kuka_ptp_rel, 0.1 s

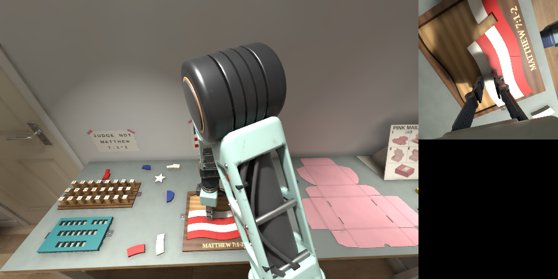R joints -41 26 -21 133 21 25 102, 352 130 840, 0 -1 -100, -99 16 0, 26. Torso joints 341. Base. Camera 7 135 1491, 80 0 -60, 0 -100 0

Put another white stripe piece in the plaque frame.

GRIP(36.4)
